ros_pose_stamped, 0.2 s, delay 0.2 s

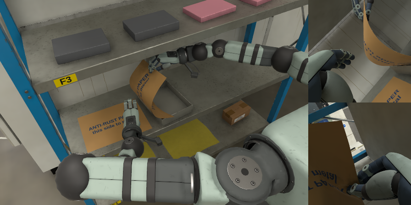R 643 111 769, 37 61 -70, 11 72 69, 0, tips 12 33 106, 18 42 105, 4 40 106, -11 38 102. L 538 243 665, 62 -25 -75, -71 23 -67, 81, tips 13 24 95, 18 -103 96, 3 -103 97, -11 -104 93. Camera -69 429 1336, 66 -29 -69, -46 -89 -6
right_pose: {position: {x: 0.6431, y: 0.1113, z: 0.7692}, orientation: {x: 0.121, y: 0.913, z: 0.356, w: 0.155}}
right_gripper: {position: 0.0000}
right_thumb: {thumb_x: 0.0122, thumb_y: 0.0332, thumb_z: 0.1056}
right_index: {index_x: 0.0179, index_y: 0.0425, index_z: 0.1051}
right_middle: {middle_x: 0.0036, middle_y: 0.0402, middle_z: 0.1063}
right_ring: {ring_x: -0.0105, ring_y: 0.0383, ring_z: 0.1022}
left_pose: {position: {x: 0.5382, y: 0.2431, z: 0.6648}, orientation: {x: -0.543, y: 0.760, z: -0.302, w: 0.190}}
left_gripper: {position: 0.0806}
left_thumb: {thumb_x: 0.0125, thumb_y: 0.0242, thumb_z: 0.0952}
left_index: {index_x: 0.0176, index_y: -0.1025, index_z: 0.0960}
left_middle: {middle_x: 0.0032, middle_y: -0.1034, middle_z: 0.0968}
left_ring: {ring_x: -0.0106, ring_y: -0.1040, ring_z: 0.0934}

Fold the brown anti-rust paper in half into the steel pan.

right_pose: {position: {x: 0.6498, y: 0.1078, z: 0.7717}, orientation: {x: 0.126, y: 0.911, z: 0.352, w: 0.176}}
right_thumb: {thumb_x: 0.0132, thumb_y: 0.0399, thumb_z: 0.1037}
right_index: {index_x: 0.0175, index_y: 0.0388, index_z: 0.1042}
right_middle: {middle_x: 0.0039, middle_y: 0.0368, middle_z: 0.1046}
right_ring: {ring_x: -0.0105, ring_y: 0.0382, ring_z: 0.1022}
left_pose: {position: {x: 0.5382, y: 0.2432, z: 0.6647}, orientation: {x: -0.543, y: 0.760, z: -0.302, w: 0.190}}
left_thumb: {thumb_x: 0.0126, thumb_y: 0.0244, thumb_z: 0.0950}
left_index: {index_x: 0.0175, index_y: -0.1027, index_z: 0.0959}
left_middle: {middle_x: 0.0033, middle_y: -0.1036, middle_z: 0.0968}
